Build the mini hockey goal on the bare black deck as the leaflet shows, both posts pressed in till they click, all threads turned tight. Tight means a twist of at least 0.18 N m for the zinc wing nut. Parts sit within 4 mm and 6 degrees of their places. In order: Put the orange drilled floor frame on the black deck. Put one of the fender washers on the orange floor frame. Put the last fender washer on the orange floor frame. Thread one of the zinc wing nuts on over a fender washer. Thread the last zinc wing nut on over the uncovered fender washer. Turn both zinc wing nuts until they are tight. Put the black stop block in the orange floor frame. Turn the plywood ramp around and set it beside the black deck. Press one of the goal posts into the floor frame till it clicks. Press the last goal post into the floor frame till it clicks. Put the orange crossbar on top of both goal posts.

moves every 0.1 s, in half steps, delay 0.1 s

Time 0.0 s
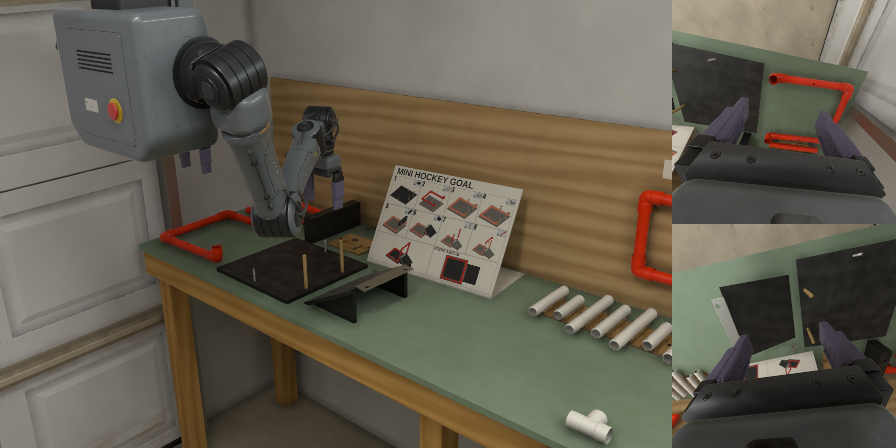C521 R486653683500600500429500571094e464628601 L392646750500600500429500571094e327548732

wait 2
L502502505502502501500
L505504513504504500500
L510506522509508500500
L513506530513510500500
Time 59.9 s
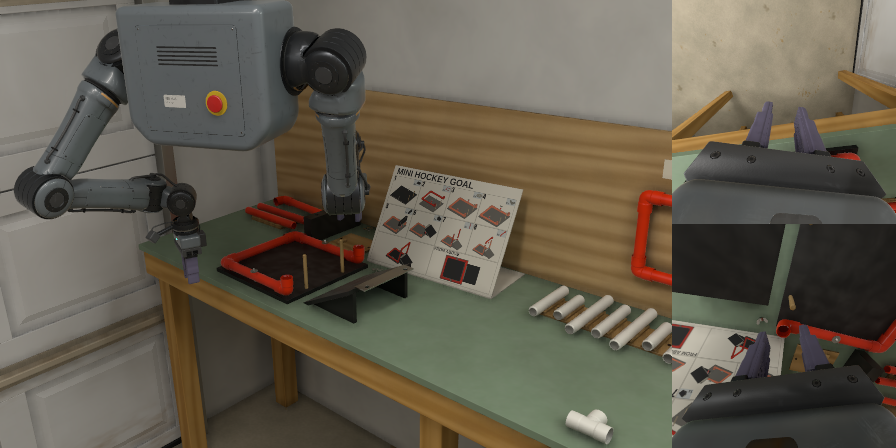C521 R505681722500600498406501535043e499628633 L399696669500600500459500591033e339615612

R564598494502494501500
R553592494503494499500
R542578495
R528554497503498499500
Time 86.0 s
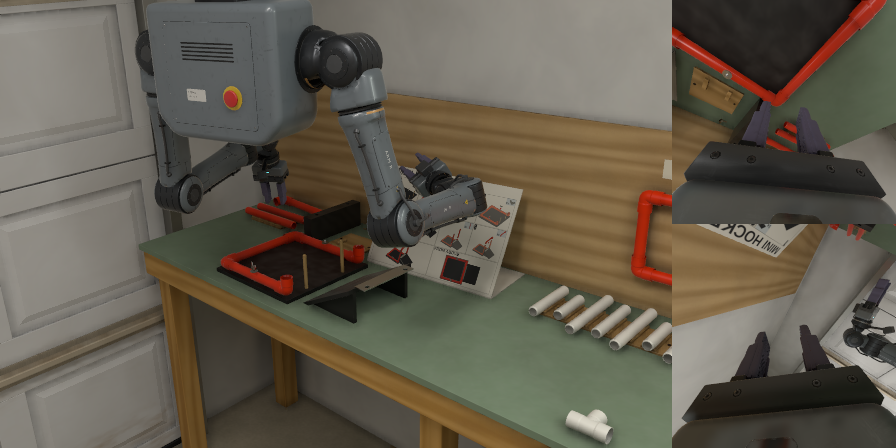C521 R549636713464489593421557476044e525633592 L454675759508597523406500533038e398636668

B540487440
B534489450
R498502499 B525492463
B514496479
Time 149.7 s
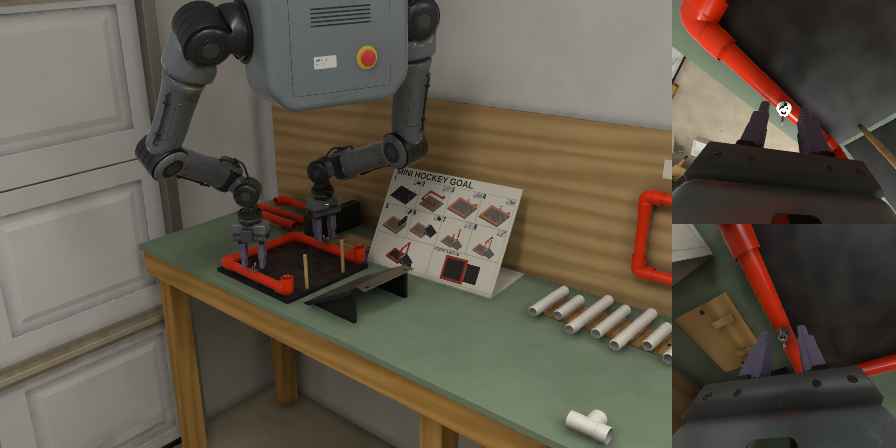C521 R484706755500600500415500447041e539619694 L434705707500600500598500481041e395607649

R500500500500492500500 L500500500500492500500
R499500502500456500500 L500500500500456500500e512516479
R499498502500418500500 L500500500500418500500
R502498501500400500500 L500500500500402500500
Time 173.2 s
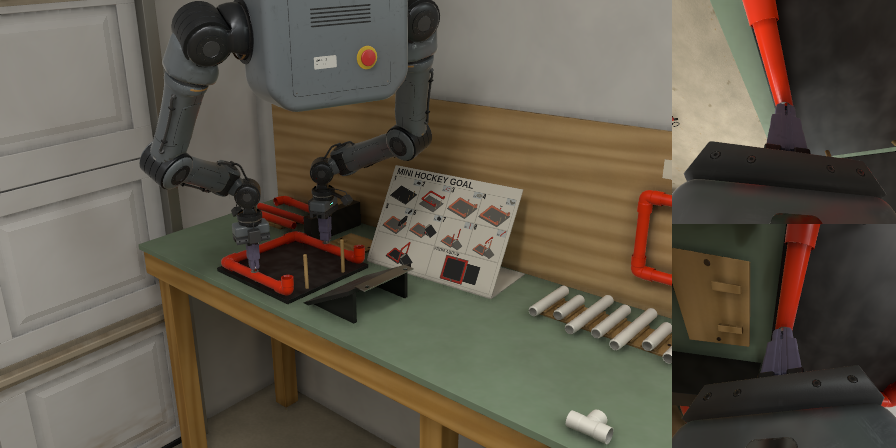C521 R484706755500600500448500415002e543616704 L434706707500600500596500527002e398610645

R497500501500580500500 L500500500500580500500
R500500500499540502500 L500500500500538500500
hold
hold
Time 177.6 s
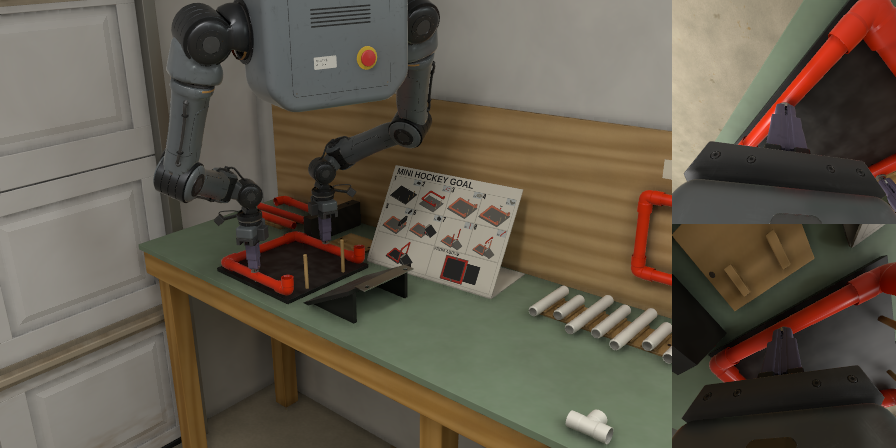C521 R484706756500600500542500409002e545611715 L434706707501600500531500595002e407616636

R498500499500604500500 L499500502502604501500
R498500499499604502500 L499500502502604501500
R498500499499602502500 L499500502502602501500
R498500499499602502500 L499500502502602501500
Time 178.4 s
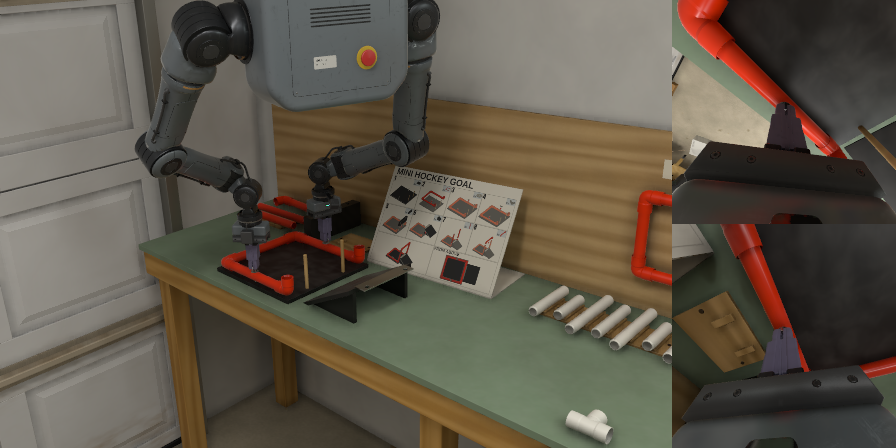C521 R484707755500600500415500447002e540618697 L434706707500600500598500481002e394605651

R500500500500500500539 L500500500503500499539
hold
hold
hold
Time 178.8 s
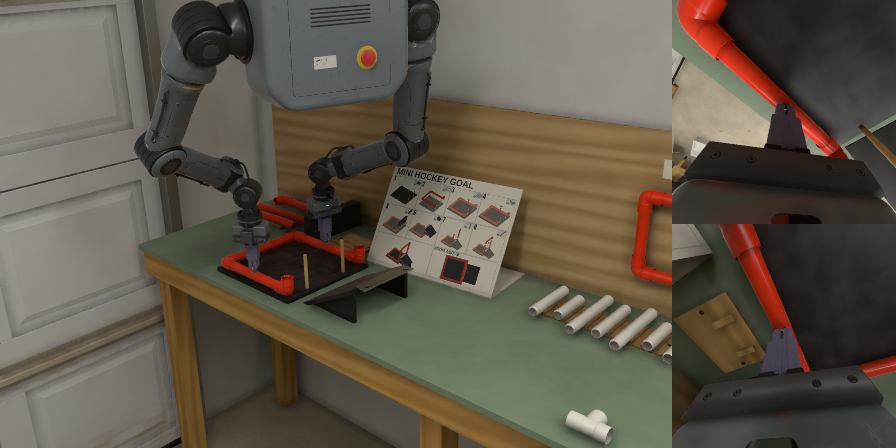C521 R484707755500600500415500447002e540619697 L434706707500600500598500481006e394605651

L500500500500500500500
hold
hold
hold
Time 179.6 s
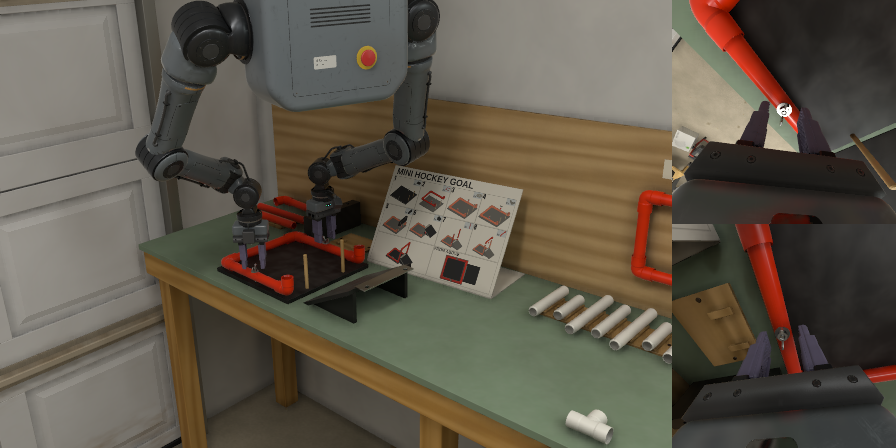C521 R484707755500600500430500429041e541618698 L434706708500600500600500504041e395607649

R500500500500398500500 L497500501500398500500
R501500498499398502500 L499500502500398500500
R500500500499398502500 L502500501500398500500
R500500500500398500500 L500500500500398500500e540526457
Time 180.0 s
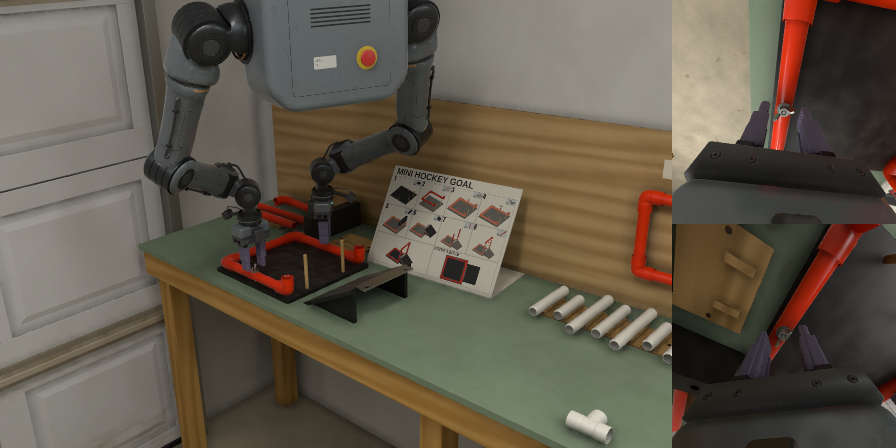C521 R484707755500600500501500400041e544614709 L434706708500600500568500573041e401612642

R498500499498398499500 L498500499500398500500
R500500500498398499500 L501500498500398500500
R501498503500400500500 L499500502501398503500
R500498500500400500500 L500500500500400500500
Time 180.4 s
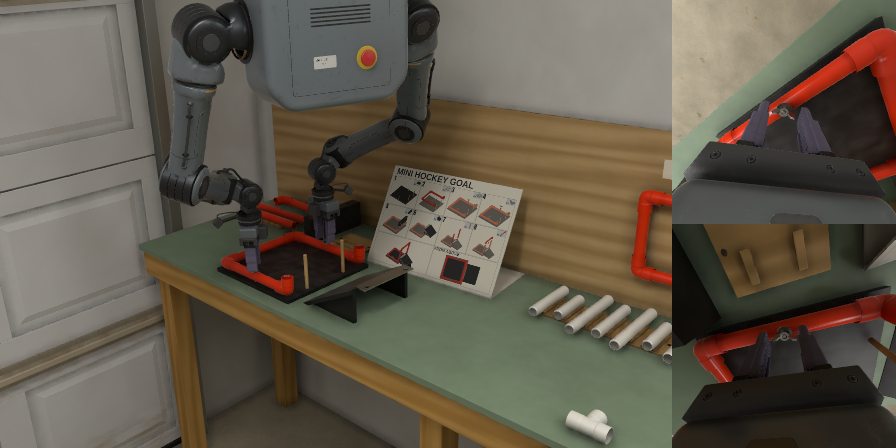C521 R484707756500600500571500430041e545608719 L434706708500600500496500600041e410618633

R501500498500398500500 L503500499500400500500
R498500499500398500500 L500500500500398500500
R500500500500398500500 L499500502500398500500
R499500502500398500500 L500500500500400500500
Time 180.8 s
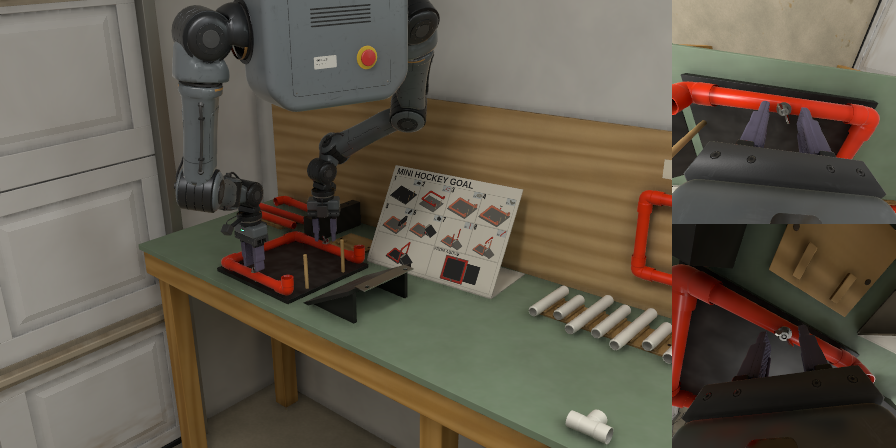C521 R484707756500600500600500500041e545603726 L434706707501600500426501567041e420621626

R500498500500406500500 L500500500502406501500
R500498500500442500500 L500500500499442502500
R500500500500480500500 L500500500499482502500
hold
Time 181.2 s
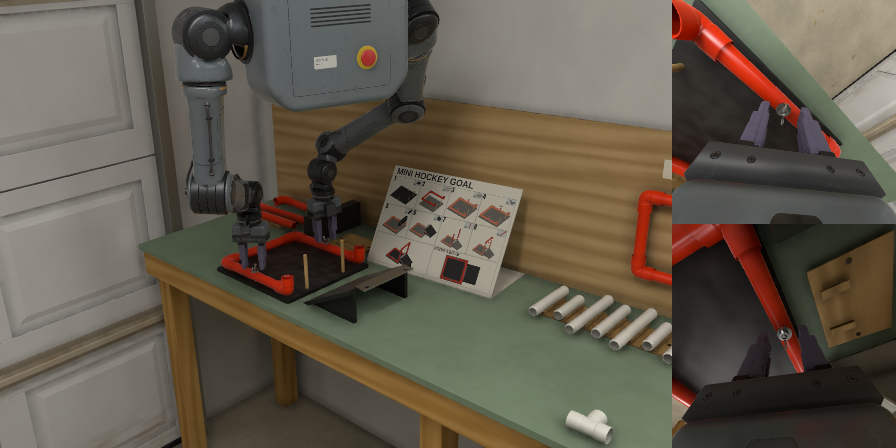C521 R484706755500600500585500553041e544598731 L434706707500600500402500519041e426622623

R500500500500502500497 L500500500500502500497
hold
hold
hold
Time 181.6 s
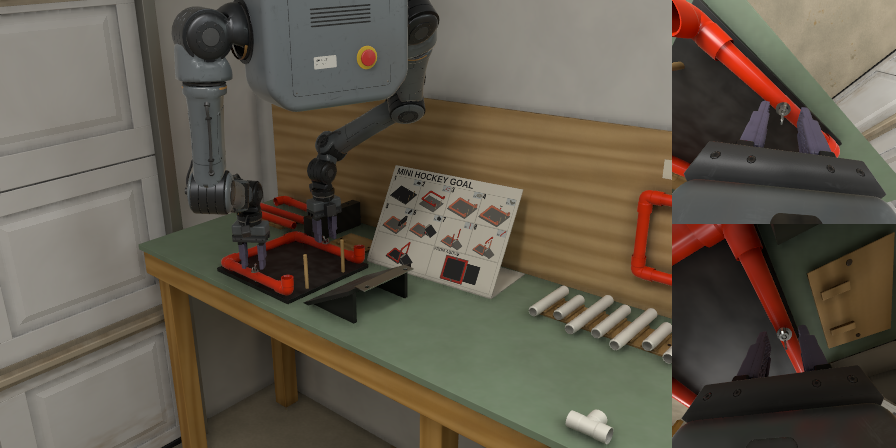C521 R484706756500600500585500553041e544598731 L434706708500600500402500519041e426622623

L500500500500500500497
R500500500500500500497
L500500500500500500497
R500500500500500500497
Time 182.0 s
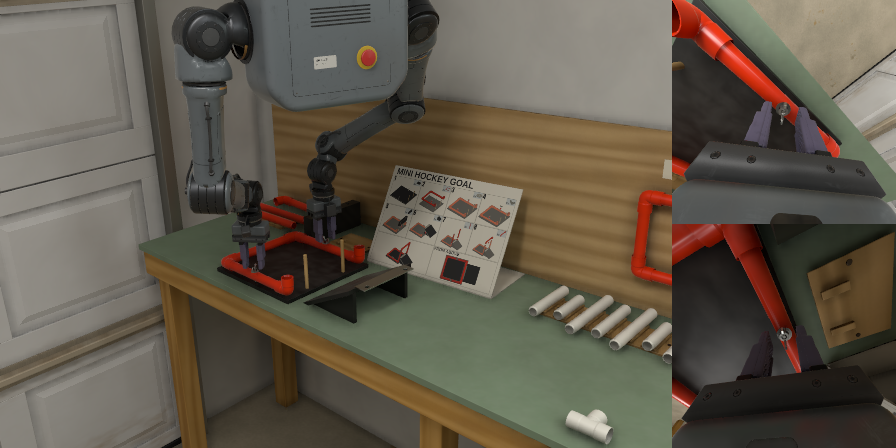C521 R484706756500600500585500553035e544598731 L434706708500600500402500519032e426622623

L500500500500500500497
R500500500500500500497
L500500500500500500497
R500500500500500500497
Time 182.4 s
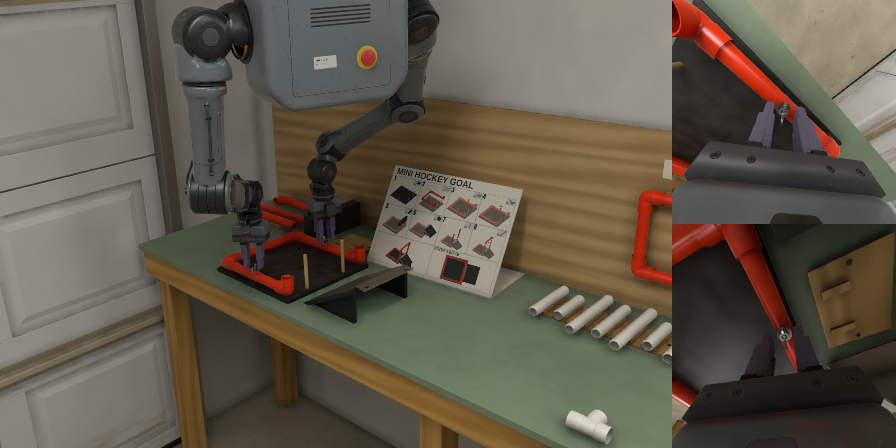C521 R484706756500600500585500553029e544598731 L434706708500600500402500519026e426622623

L500500500500500500497
R500500500500500500497
L500500500500500500497
R500500500500500500497
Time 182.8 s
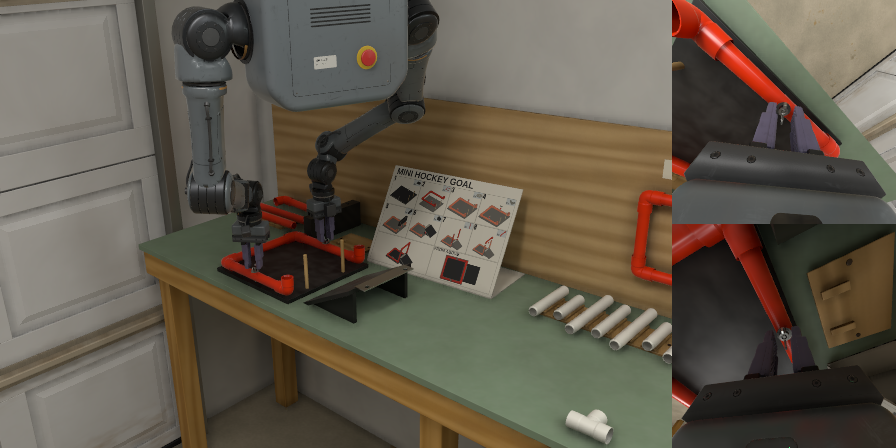C521 R484706756500600500585500553023e544598731 L434706708500600500402500519020e426622623

L500500500500500500497
R500500500500500500497
L500500500500500500497
R500500500500500500497
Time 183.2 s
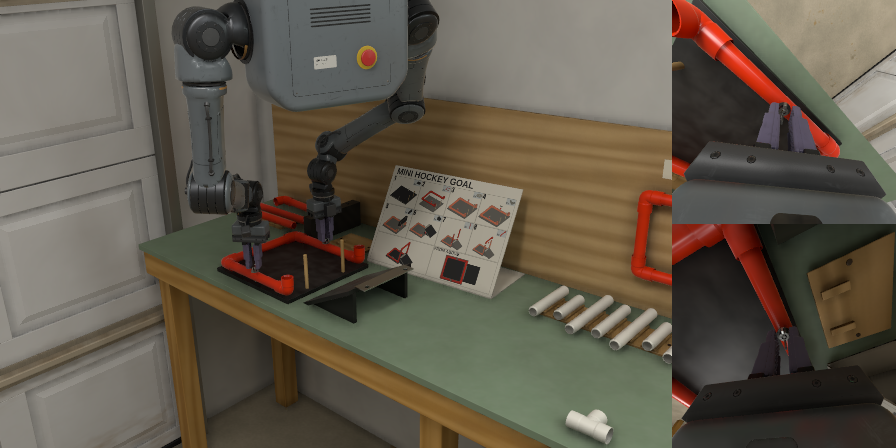C521 R484706756500600500585500553017e544598731 L434706708500600500402500519017e426622623

L500500500500500500497
R500500500500500500497
L500500500500500500497
R500500500500500500497
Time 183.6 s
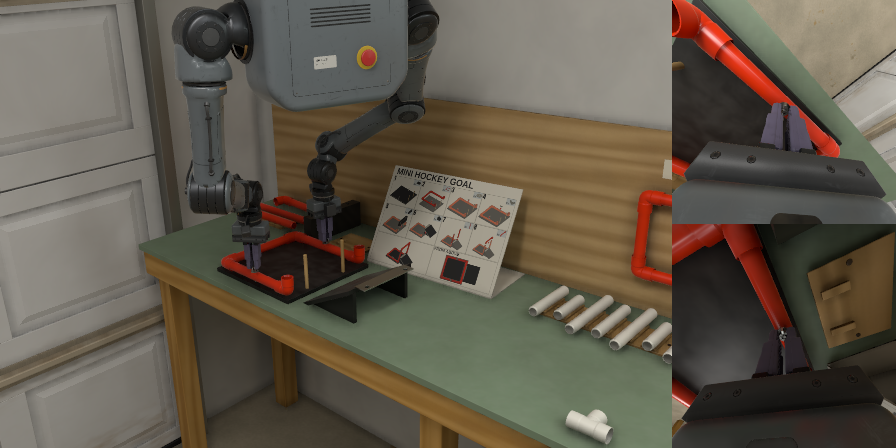C521 R484706756500600500585500553011e544598731 L434706708500600500402500519006e426622623

L500500500500500500497
R500500500500500500497
hold
hold
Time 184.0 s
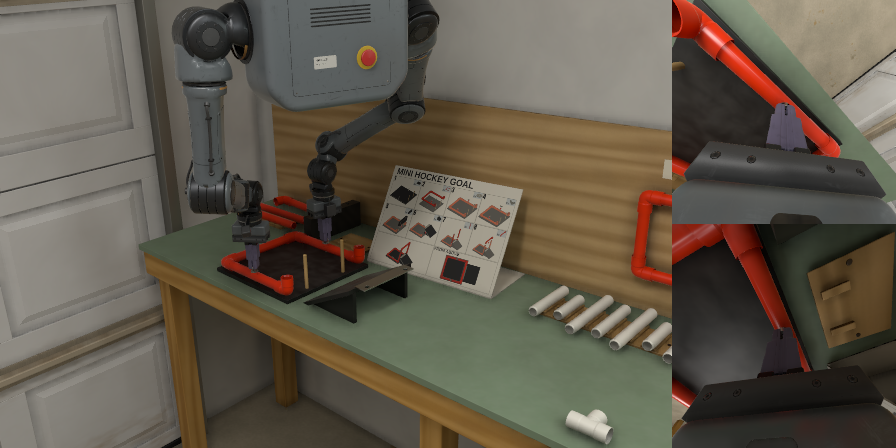C521 R484706756500600500585500553002e544598731 L434706708500600500402500519002e426622623

R500500500500506500500 L500500500500506500500
R498500499500542500500e505516485 L500500500500540500508
R498500499500582500508 L500500500502578501500
R498500499499600502500 L500500500502594501500
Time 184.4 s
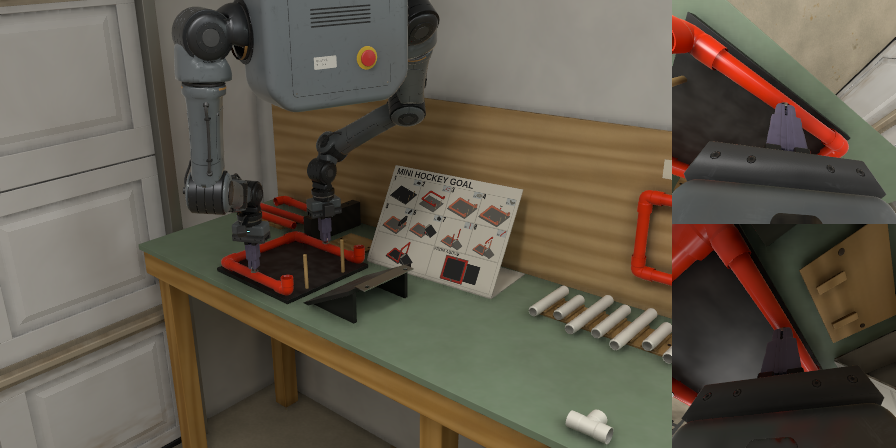C521 R484706756500600500594499533002e544600730 L434706708500600500408500539002e425622623

R498500499499602502500 L500500500500590500500
R497500501500602500500 L500500500500556500500
R497500501500602500500 L500500500500522500508
R497500501499602502500
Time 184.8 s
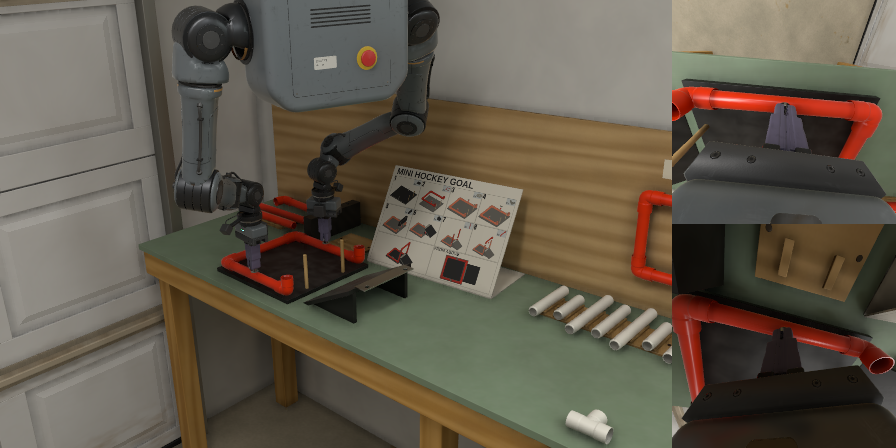C521 R484706755501600500590499457003e545605724 L434706707500600500438500579004e419621626

R497500501499602502500
R497500501500602500500
R497500501500602500500e495526454
R497500501502602501500
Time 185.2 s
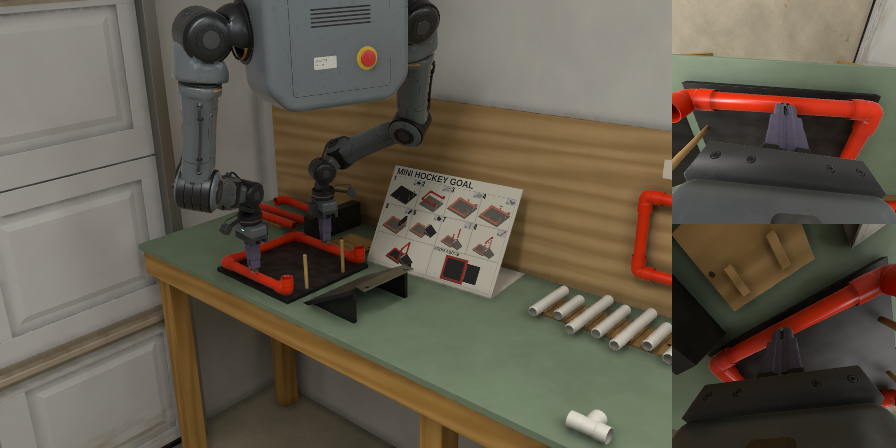C521 R484707755500600500534500406003e545610716 L434706707500600500439500579005e419621627

R497500501502602501500
R497500501499600502500
R497500501499594502500
R499500502500560500500
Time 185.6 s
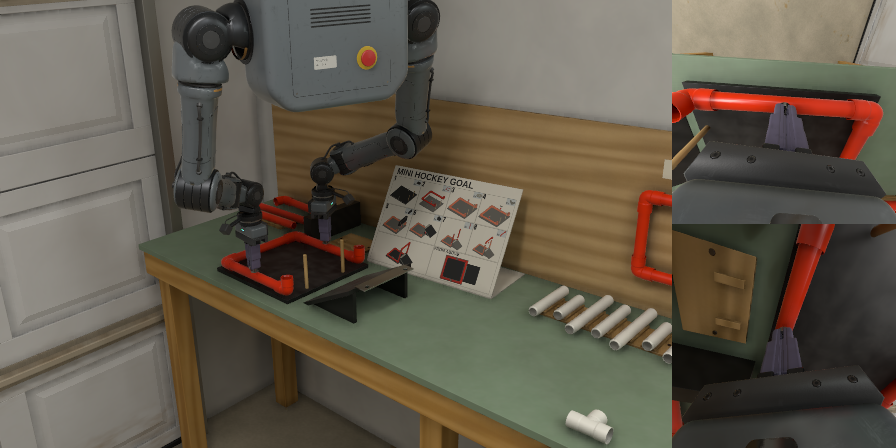C521 R484707755500600500459500409003e543615706 L434706707500600500439500579004e419621627

R499500502500522500508
hold
R499500502502504501500
hold
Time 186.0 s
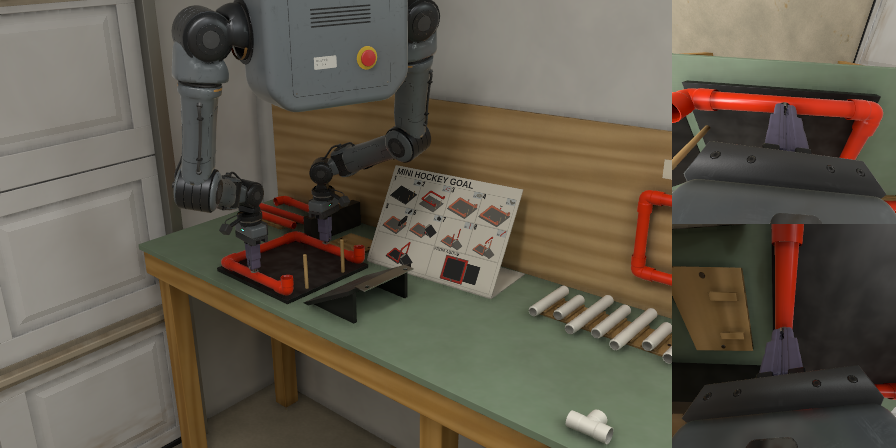C521 R484707755500600500445500417004e542617702 L434706707500600500439500579004e419621627

hold
hold
R499500502500502500537 L500500500500502500537
hold
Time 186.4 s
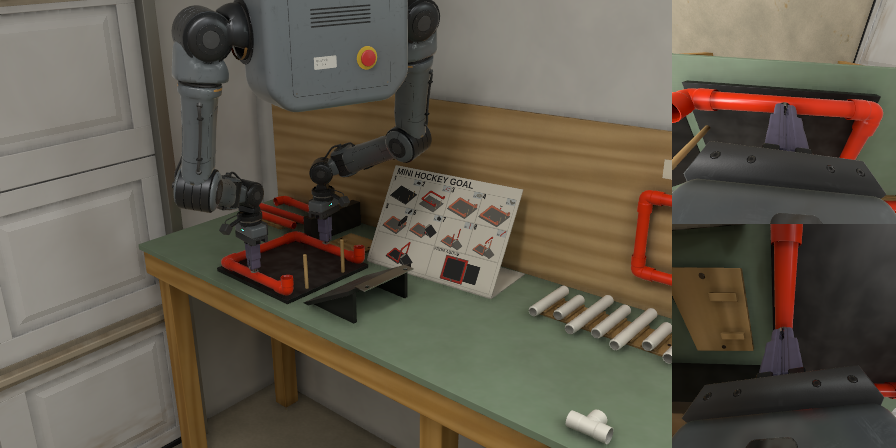C521 R484707756500600500444500417011e542617702 L434706707500600500439500579004e419621627

hold
hold
hold
hold
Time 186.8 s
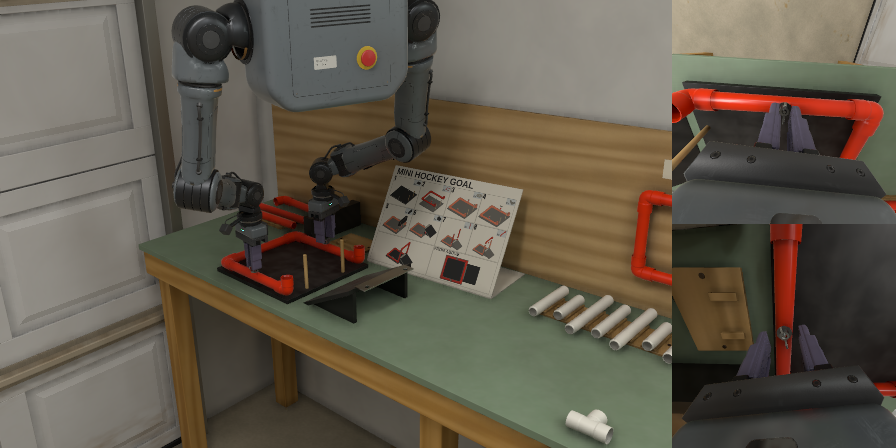C521 R484707756500600500443500418041e542617702 L434706707500600500439500579023e419621627

hold
hold
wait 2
R500488500 L500488500
R500472500 L498474499
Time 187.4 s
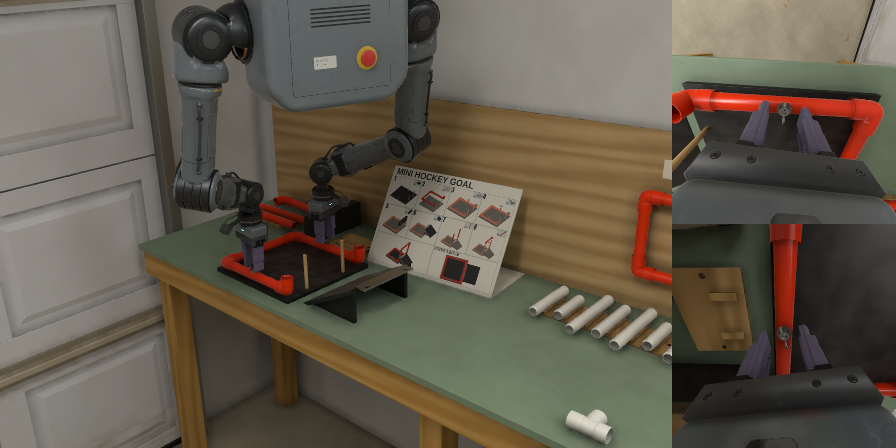C521 R484707756500600500443500418041e542617702 L434706707500600500440500580041e419621627

R500452500500504500500 L496452498500498500500
R504438502500512500515 L490436493502492501500
R513450510500528500500 L473442483504476502500
R521472516500542500500 L454456470505460502500
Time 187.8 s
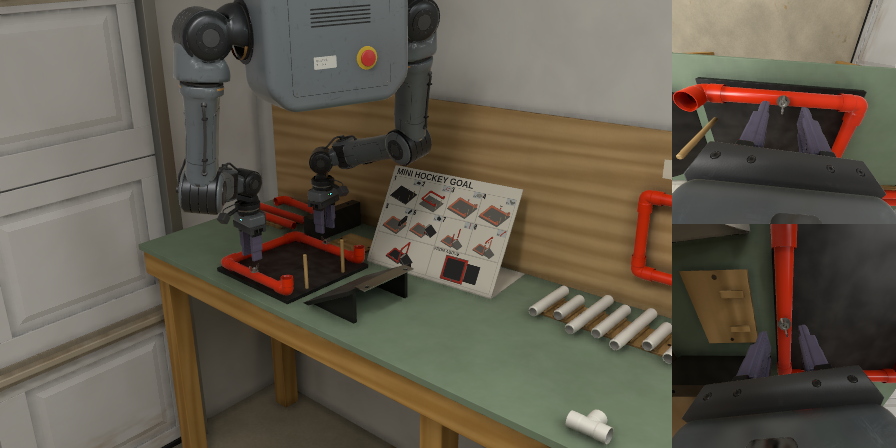C521 R484698756500600500441500419041e542618697 L434698707500600500439500579041e422621622

R523480517500552500500 L442460463508450502500
R525480518500556500500 L437458460510446502500
R528480521500558500500 L433458458510444502500
R528478521500558500500 L435458459511444501500
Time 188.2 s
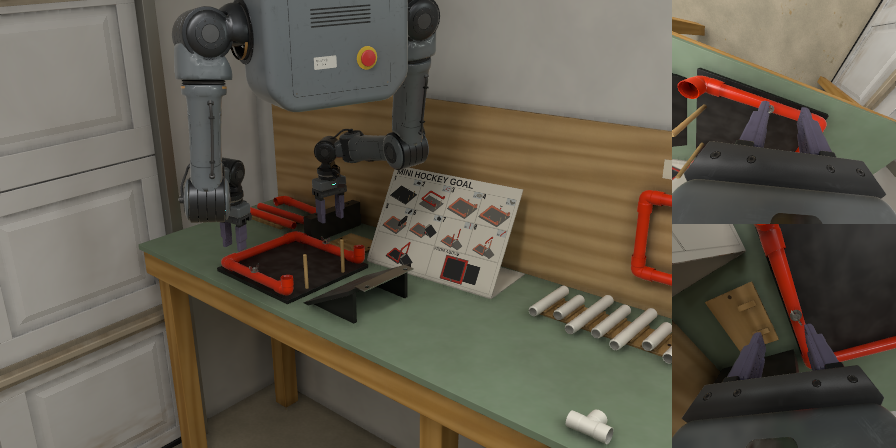C521 R489691760500600500415500448056e539620692 L421686699497600506414494551041e426622609

R526478521500558500500 L437458460512444499500
R526478521500558500500 L437458460512444499500
R528478521501558498500 L434456461512444497500
R526480521501558498500 L436456462512446497500
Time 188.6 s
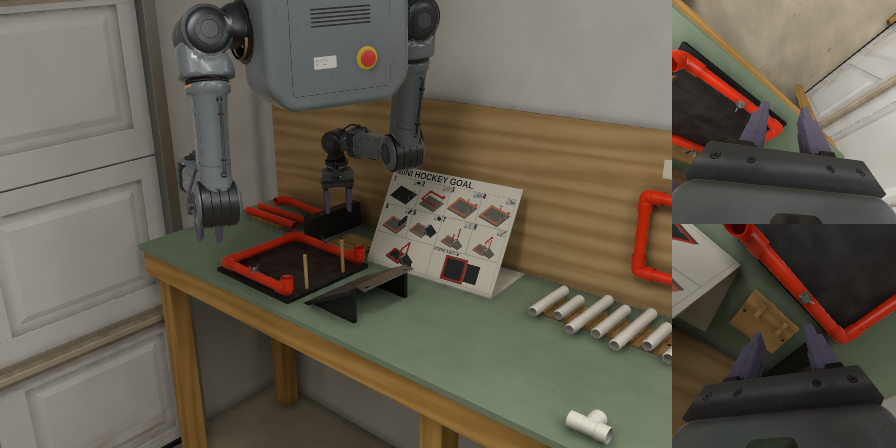C521 R494687764499600500401499484056e537621688 L409678691494599512401492515041e434620598

R528480521500558500500 L441460464512450497500
R528480521500558500500 L446466469512454497500
R526478521500558500500 L455472473511462496500
R526478521500558500500 L465478480508472497500
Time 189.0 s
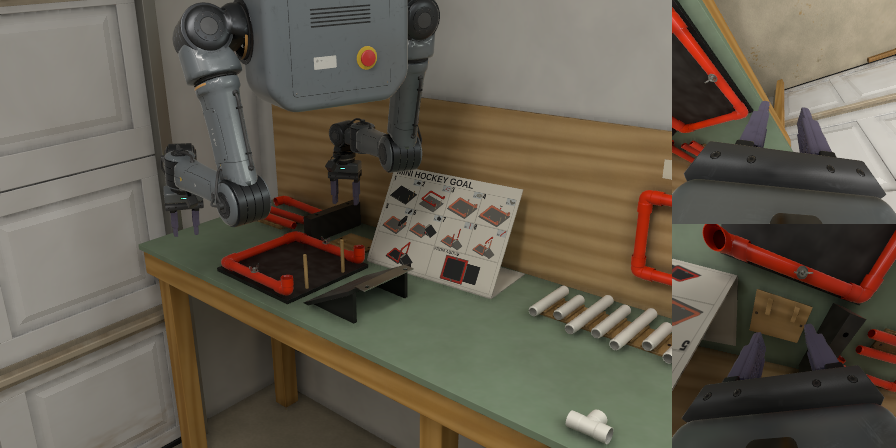C521 R501682769500600500406500534056e536621687 L394668682491598520405497471041e449618598

R524480520501554498500 L478484486503482497500
R523482517501548498500 L486490492503488499500
R518486515500538500500 L493496497
R513490510500530500500
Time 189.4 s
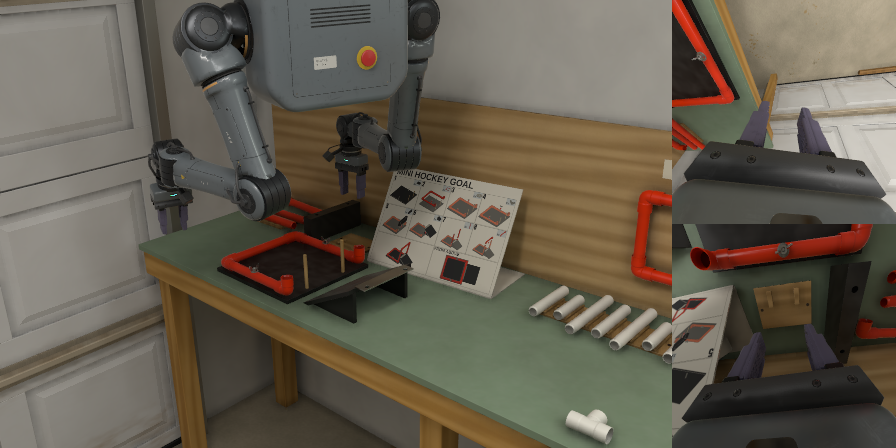C521 R507677773500600500428500570056e536621688 L388664679489597523411501455041e457617603

R509492509500520500500
R506494505500512500500
hold
hold
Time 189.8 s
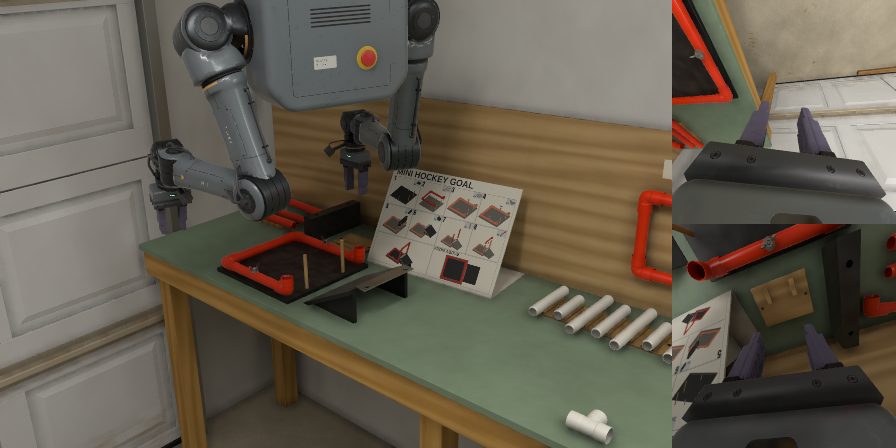C521 R509675775500600500441500581056e535620689 L388664678489597523411500455041e457617603

R500500500
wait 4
L501500503
hold
hold
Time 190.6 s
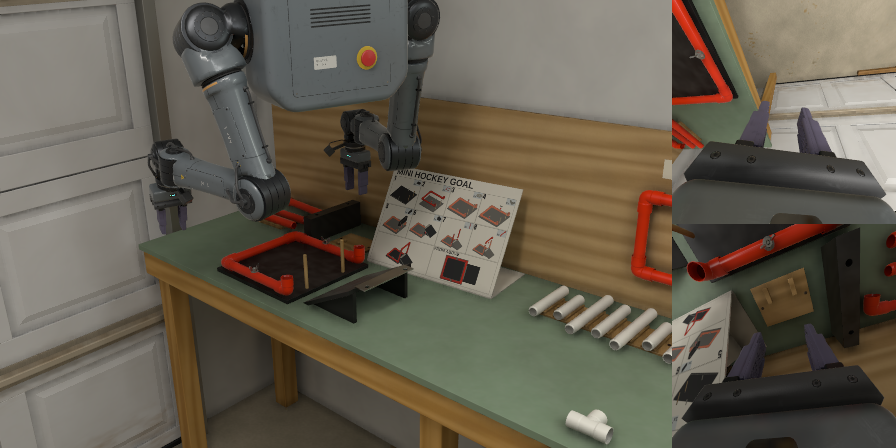C521 R509675775500600500441500581056e535620689 L388664679489597523411500455041e456617602

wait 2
Le493498486
Le492498483
Le490498478
hold
L501500498
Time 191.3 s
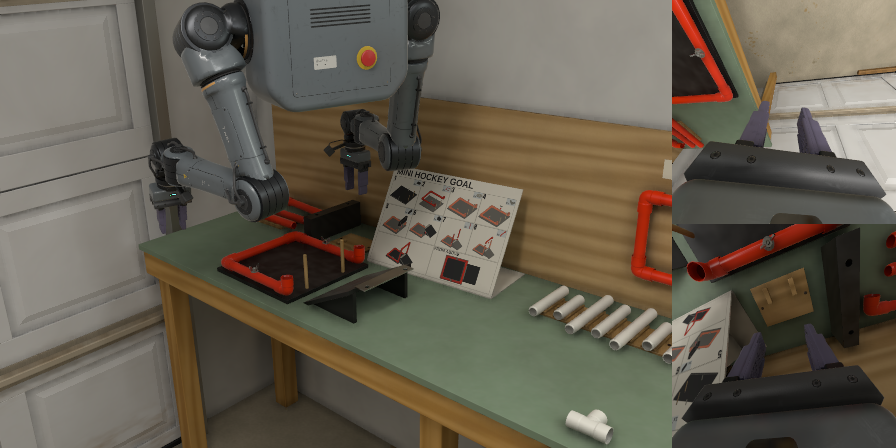C521 R509675775500600500441500581056e535620689 L388664679489597523411501455041e456617601

Le485500489
hold
hold
hold
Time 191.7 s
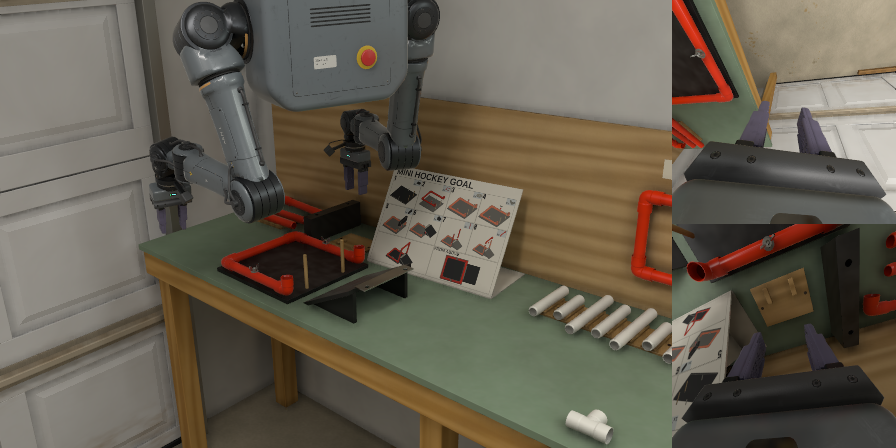C521 R509675775500600500441500581056e535620689 L388664679489597523411500455041e454617599

hold
B501500501
B508502510
L500500500 B520506525
B530509538
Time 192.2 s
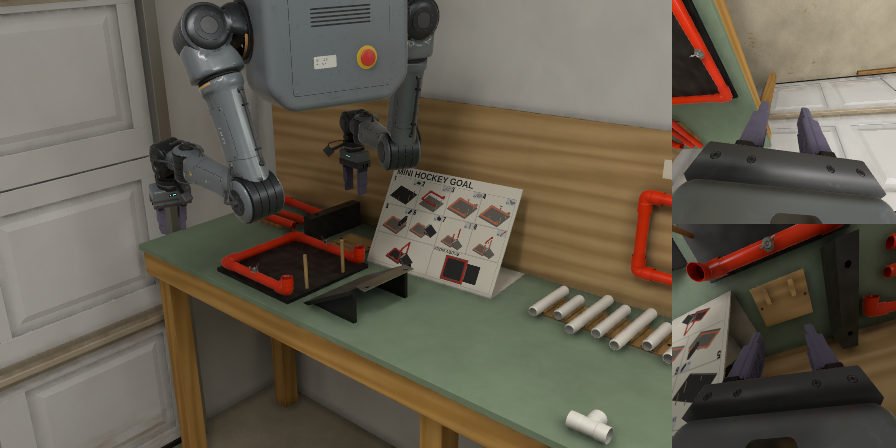C521 R507675776500600500440500580056e534620690 L387664678489597522411500454041e453617599

B532510540
B523507530
B509503513
hold
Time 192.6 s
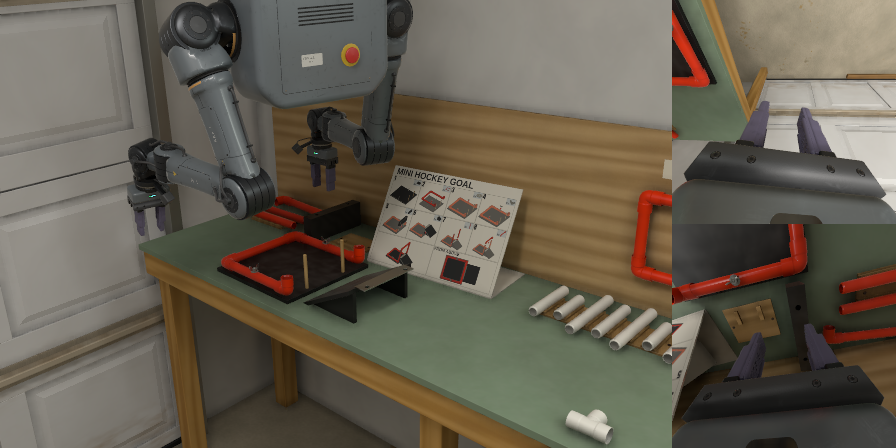C521 R481675787500600500432500573056e519620704 L373664677486597521417500445041e449617605

hold
hold
hold
hold
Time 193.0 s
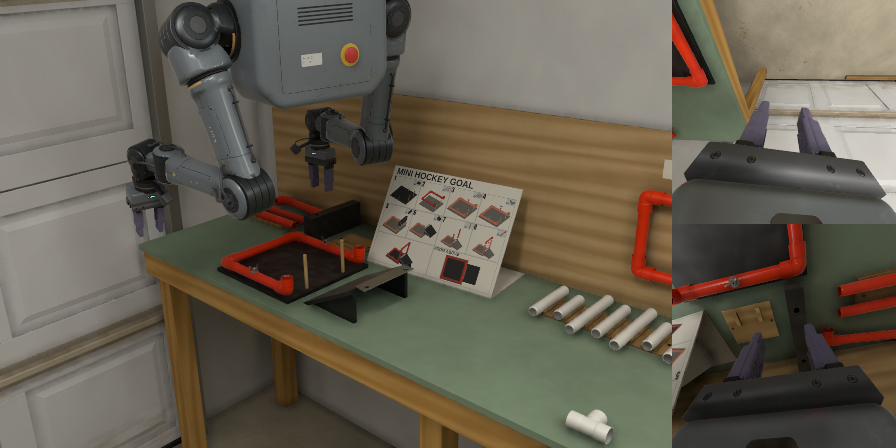C521 R482675786500600500432500573056e519620704 L374664676486597521417500445041e449617604

R503508508
R507516519
R515530533
R522544548
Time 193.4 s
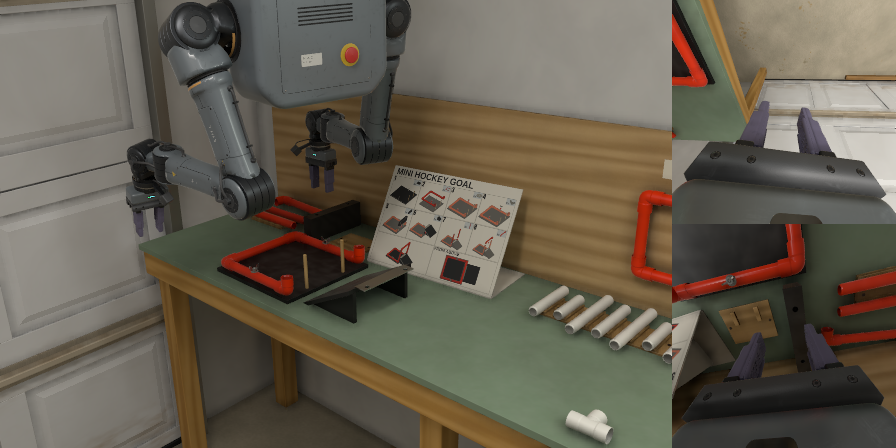C521 R483677788500600500432500573056e519620705 L374664676486597521417500444041e449617604

R525550556
R522548554
R516536538
R512520523
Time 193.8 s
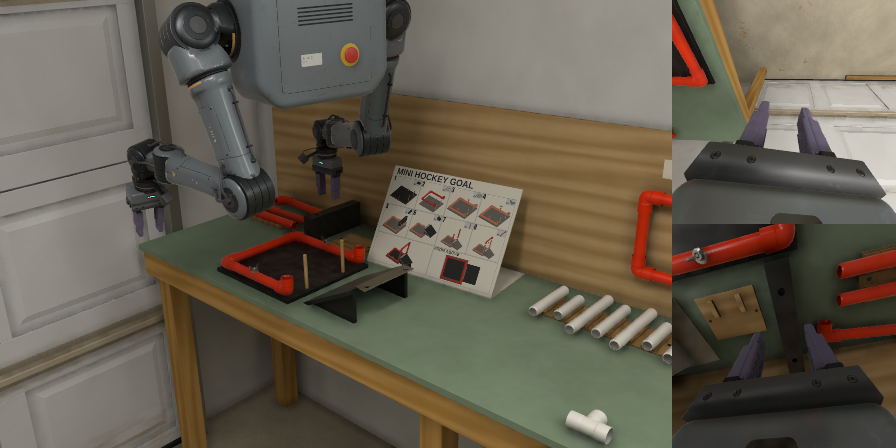C521 R487687799500600499432500573056e518617716 L374664676486597521417500444041e449617604

R505510509
R500502504
hold
hold
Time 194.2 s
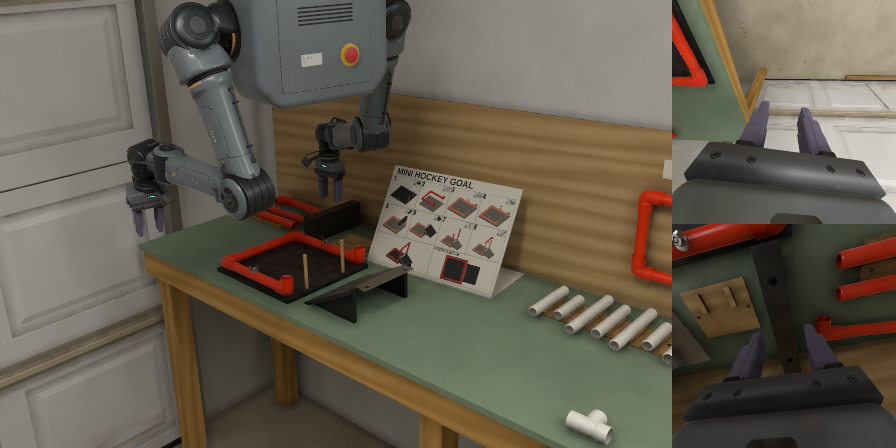C521 R489690803500600500432500573056e518615720 L374664676486597521417500444041e449617604

hold
R503510499
R503522499
R503536499
R502548501
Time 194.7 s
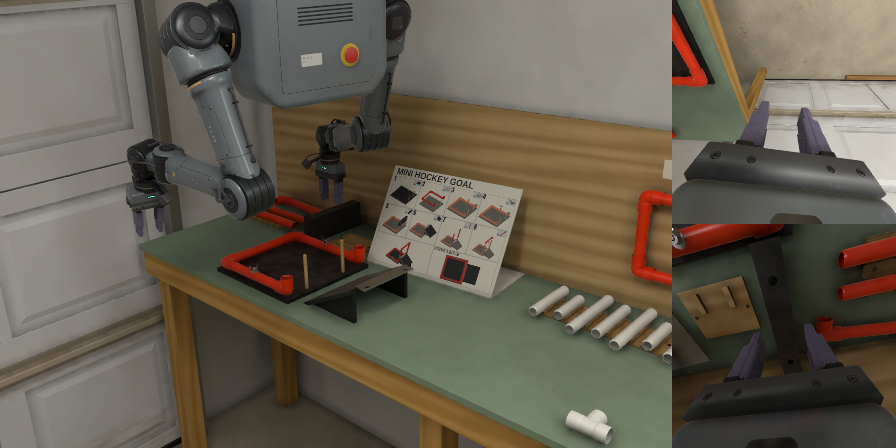C521 R489692802500600500432500573056e519615720 L374664676486597521417500444041e449617604

R502550501
R499544502
R498534499
R500520500
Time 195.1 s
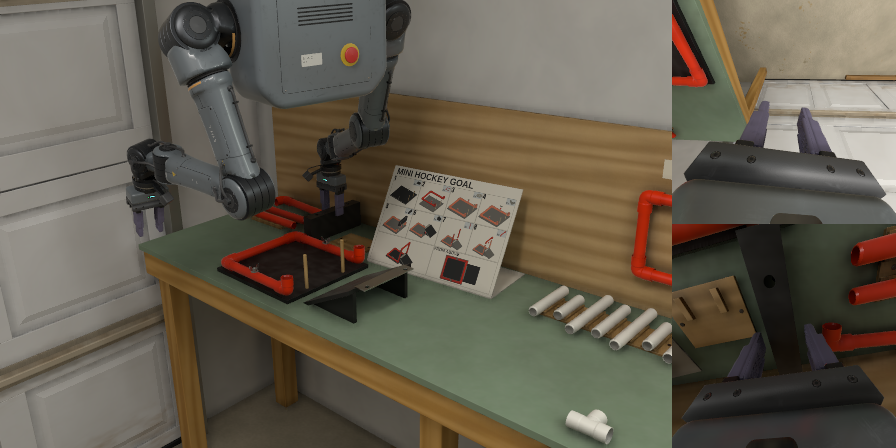C521 R489703803500600500432500573056e518613724 L374664676486597521417500444041e449617604

R500510500
hold
hold
R500500500501500498460
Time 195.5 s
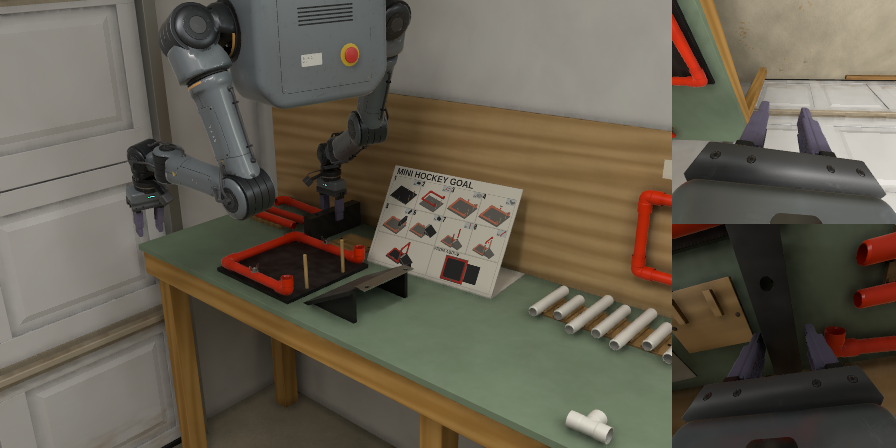C521 R489706803500600500432500573056e517613726 L374664676486597521417500444041e449617604

R501500498501500498460
R500500500500500500460
R500500500
R500500500500500500460
